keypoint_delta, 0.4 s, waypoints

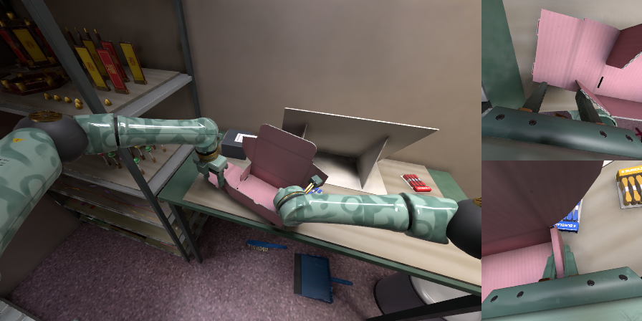R 183 513 336, 30 78 55, 83 7 -56, 9. L -96 485 416, 3 100 4, 83 0 -56, 56. Base. Head 11 43. Camera 548, 0 69 73, 100 0 0

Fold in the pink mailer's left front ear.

R500503499508499498493497509 L568504507490500486490500485 B500500500
